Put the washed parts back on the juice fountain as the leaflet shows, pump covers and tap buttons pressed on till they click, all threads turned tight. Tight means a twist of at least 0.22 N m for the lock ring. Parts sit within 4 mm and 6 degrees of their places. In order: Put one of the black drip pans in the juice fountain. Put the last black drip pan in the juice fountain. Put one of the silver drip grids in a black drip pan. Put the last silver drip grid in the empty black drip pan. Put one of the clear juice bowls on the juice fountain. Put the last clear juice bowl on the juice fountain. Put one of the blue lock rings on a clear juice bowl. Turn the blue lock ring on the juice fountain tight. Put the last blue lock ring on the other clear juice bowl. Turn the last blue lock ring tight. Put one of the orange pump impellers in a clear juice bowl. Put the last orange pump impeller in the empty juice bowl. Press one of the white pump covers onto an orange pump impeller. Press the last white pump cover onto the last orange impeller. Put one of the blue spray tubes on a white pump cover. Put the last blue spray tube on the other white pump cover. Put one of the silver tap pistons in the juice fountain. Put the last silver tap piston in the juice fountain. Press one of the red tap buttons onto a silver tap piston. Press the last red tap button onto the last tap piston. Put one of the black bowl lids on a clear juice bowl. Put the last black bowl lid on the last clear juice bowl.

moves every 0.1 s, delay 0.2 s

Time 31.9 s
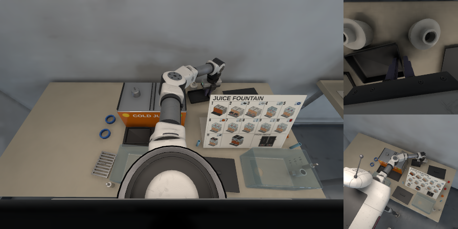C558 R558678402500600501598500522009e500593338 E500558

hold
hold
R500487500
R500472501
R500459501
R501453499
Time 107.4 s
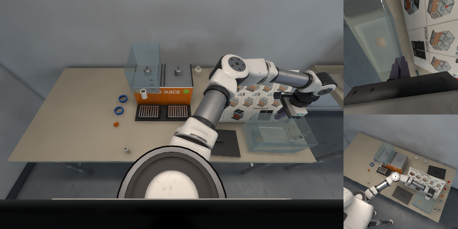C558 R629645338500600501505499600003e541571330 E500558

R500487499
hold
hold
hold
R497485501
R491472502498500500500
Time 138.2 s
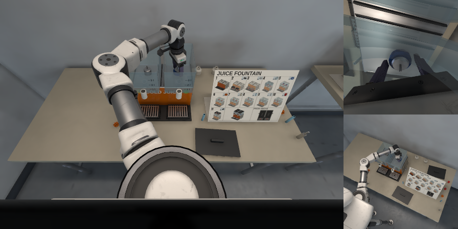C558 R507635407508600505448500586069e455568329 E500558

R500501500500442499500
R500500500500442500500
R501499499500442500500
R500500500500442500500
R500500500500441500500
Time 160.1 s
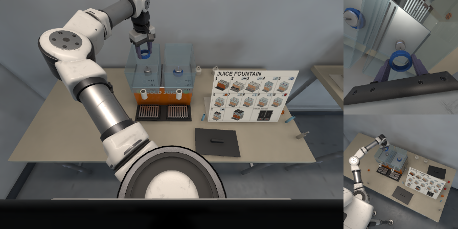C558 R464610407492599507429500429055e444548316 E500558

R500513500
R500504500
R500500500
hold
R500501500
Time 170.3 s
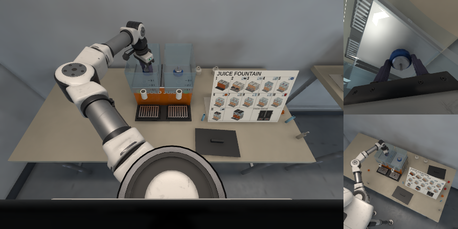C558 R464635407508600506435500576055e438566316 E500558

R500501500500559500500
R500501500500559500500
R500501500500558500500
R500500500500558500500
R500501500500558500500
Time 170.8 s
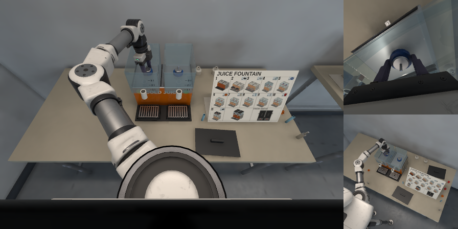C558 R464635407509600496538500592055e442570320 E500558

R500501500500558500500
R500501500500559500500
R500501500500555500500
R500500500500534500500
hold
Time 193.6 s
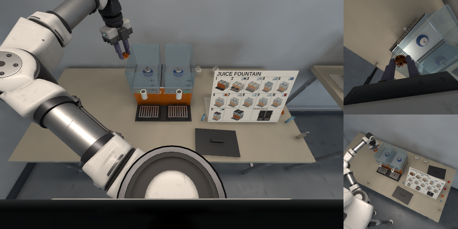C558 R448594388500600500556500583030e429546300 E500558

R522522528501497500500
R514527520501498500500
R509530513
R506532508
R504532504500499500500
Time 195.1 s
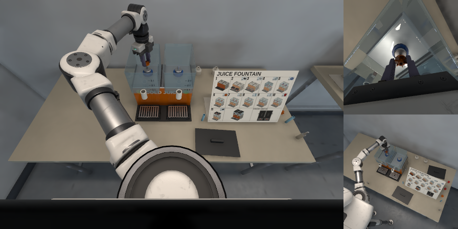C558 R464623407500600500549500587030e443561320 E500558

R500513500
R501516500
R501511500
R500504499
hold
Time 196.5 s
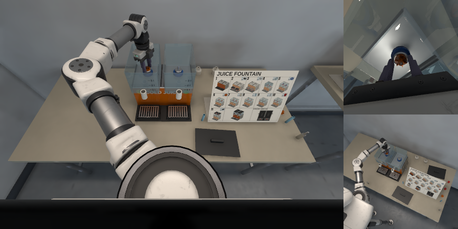C558 R464630407501600500549500587045e442565319 E500558

hold
R500486500
R500471500500500500503
R500457500
R501450500
R506448496
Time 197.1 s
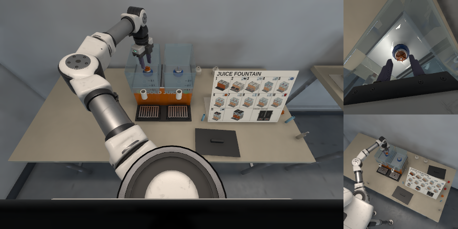C558 R463622407501600500549500587045e442562319 E500558

R513450492500500500503
R523458486500500500503
R532467480500500500503
R540480475
R544490473
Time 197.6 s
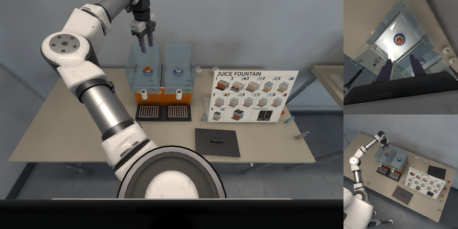C558 R471596402501600501549499587048e444549317 E500558

R545497472499500500500
R546500472
R546503472
R546505472500500500500
R545507472e507503506
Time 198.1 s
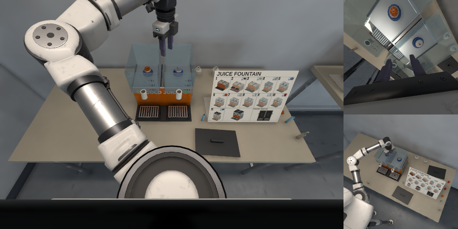C558 R496592388501600500549500587048e444542314 E500558

R545508472e508510510
R545511472e510509512
R544514473
R544517473
R543519473
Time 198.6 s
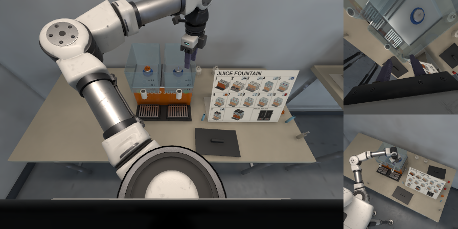C558 R521596372500600500549500587048e448543318 E500558

R541523475
R537529477
R532536480
R526542484500500500500
R518547489
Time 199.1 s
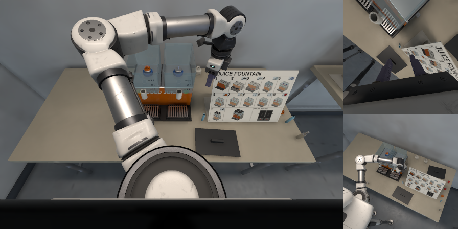C558 R543609359500600500549500587048e458546325 E500558

R511548493
R505539497
R501528499
R500515500
hold
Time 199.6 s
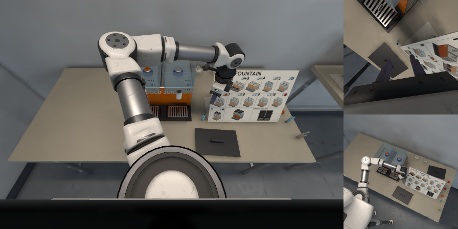C558 R550632354500600500549500587048e464556331 E500558

hold
hold
B500499500
B499496500
R500500500 B498491500
B497486500
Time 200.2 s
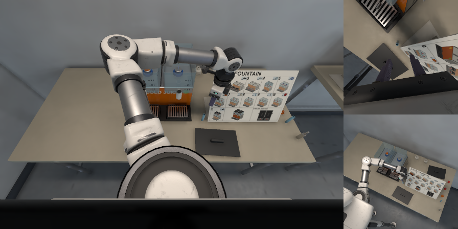C558 R550635354500600500549500587048e465558332 E500558

B496482500
B495478501
B494474501
B493470500
B493467500
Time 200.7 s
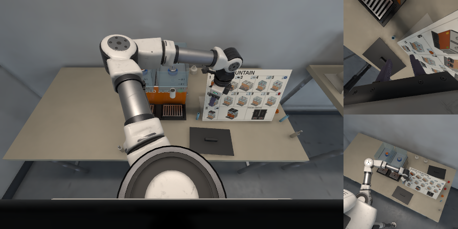C558 R550635354500600500549500587048e463558332 E500558

B492465500
B491463501
B491460501
B491458501
B490458500
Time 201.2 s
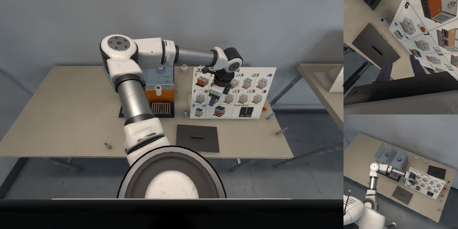C558 R550635354500600500549500587048e463558332 E500558

B490457500
B490457501
B490458501
B490459500
B491460500
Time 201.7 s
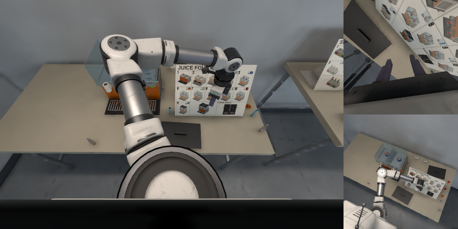C558 R550635354500600500549500587048e462558333 E500558

B492461501
B492464501
B492467500
B493470500
B494474500
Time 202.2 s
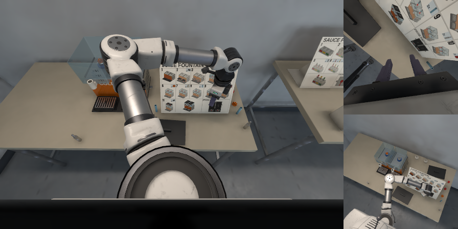C558 R550635354500600500549500587048e462558332 E500558

B495478500
B496482500
B497486501
B498490501
B499495500
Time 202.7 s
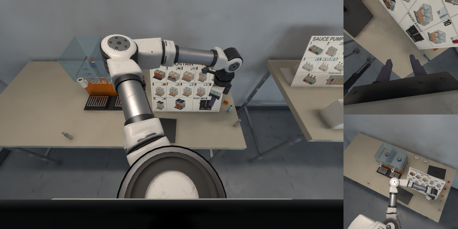C558 R550635354500600500549500587048e464558332 E500558

hold
hold
R510500509
R521500519
R530501527
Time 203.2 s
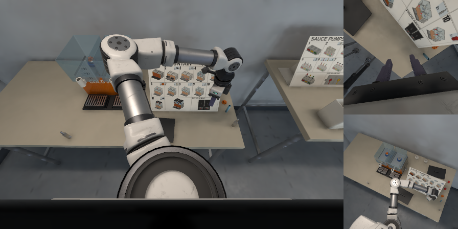C558 R550635355500600500549500587048e465558332 E500558

R535500532
R538500534
R539502535
R538507535501501500500
R536514533
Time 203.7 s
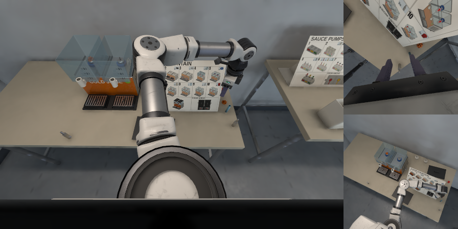C558 R568635371500600500549500587048e483561338 E500558

R531523527
R524531521
R515537514
R508541509
R504543505
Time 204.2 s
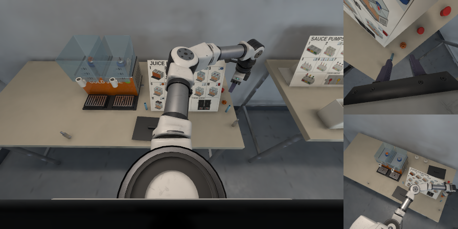C558 R584647385499600500550500587048e507571340 E500558

R501542501
R500535500
R500526500500500500500
R500514500
R500505500
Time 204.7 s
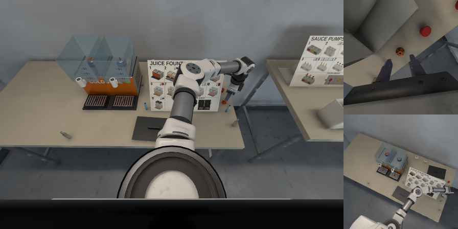C558 R586668387499600500550500586048e514583339 E500558

hold
hold
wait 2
R498511500
R497523500
R498526500
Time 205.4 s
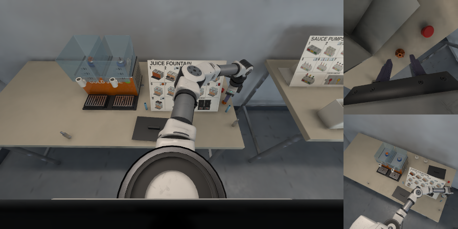C558 R586671387499600500550500586048e515586338 E500558

R499522500
R499513500
hold
hold
R500499501500500500460
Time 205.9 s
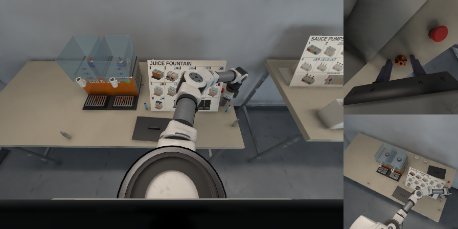C558 R585681387499600500550500586048e516592337 E500558

R500499501500500500460
R500500500500500500460
hold
R500500500
R500500500500500500467
hold
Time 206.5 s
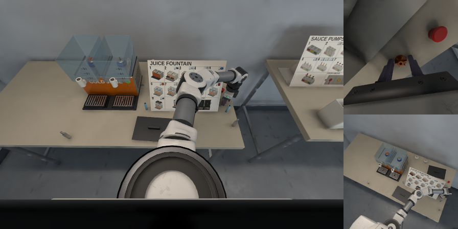C558 R585681387499600500550500586033e517592337 E500558

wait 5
R500486500
R500470500
R500457500
R501450500
R500446500
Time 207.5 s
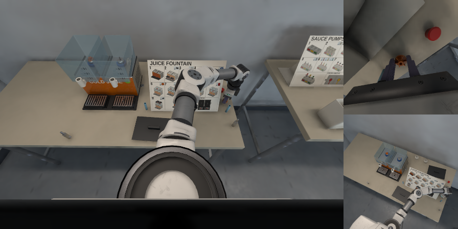C558 R585675387499600501550500586031e514588338 E500558

R500446500
R499446500
R497446500
R490449498
R480452497
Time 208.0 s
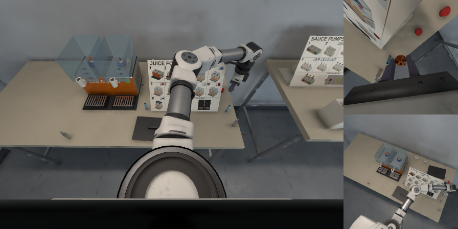C558 R585646387499600501550500586031e510572340 E500558

R469459497
R459469496
R452479495
R449486494
R447491494
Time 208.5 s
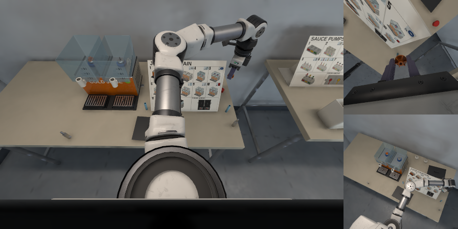C558 R571622386500600501550499586031e495558339 E500558

R447493494
R447493494
R447493494
R446492494
R447492494
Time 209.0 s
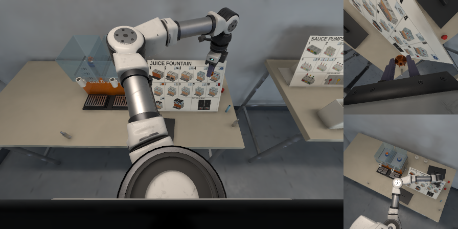C558 R543616382500600501550499586031e468553332 E500558

R447493494
R447493494
R447492494
R447492494
R447493494
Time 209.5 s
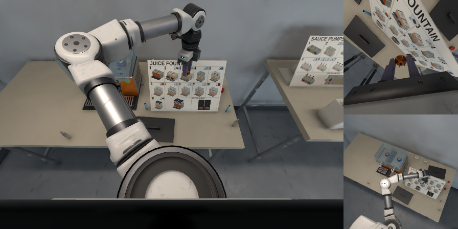C558 R513612379500600500550500586031e446551319 E500558

R447493494
R447493494
R450493494
R460494496
R472496497
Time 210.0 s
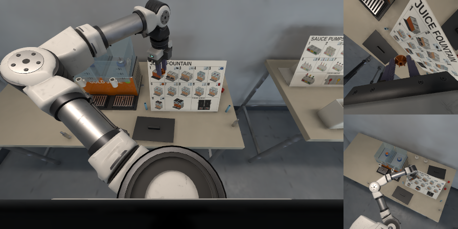C558 R484608375500600500550500586031e430550303 E500558

R485498498
hold
hold
hold
hold
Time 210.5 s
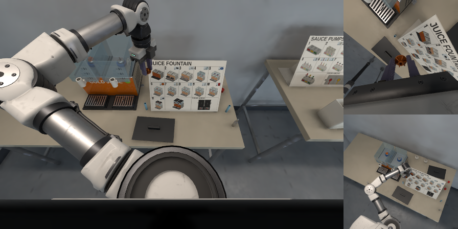C558 R471606374500600500550500586031e425550296 E500558

hold
B507500500
B519500500
B533500500
B544500500
B553501500
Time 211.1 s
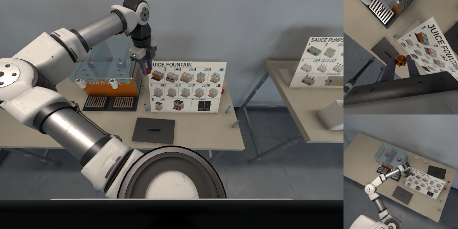C558 R471605374500600501550499586031e425550297 E500558

B558501499
B561501499
B561501500
B558501500
B551501500
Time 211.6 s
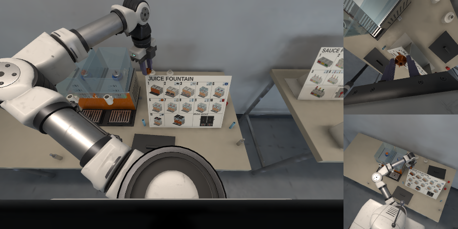C558 R471606374500600500550500586031e425550296 E500558

B541500500
B530500500
B517500500
hold
hold
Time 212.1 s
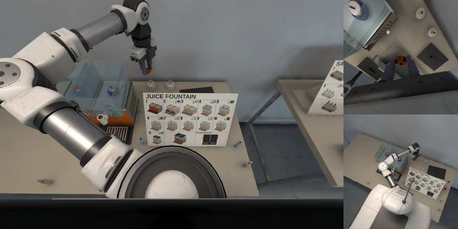C558 R471606374500600500550500586031e425550296 E500558

hold
hold
hold
hold
hold
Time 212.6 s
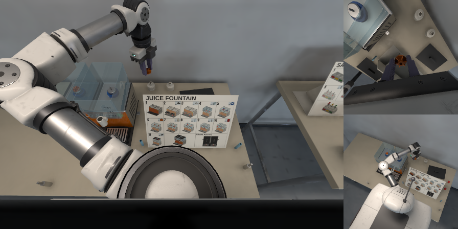C558 R471606374500600500550500586031e425550296 E500558

R499487500
R495475500
R482470498
R467473496
R456483495
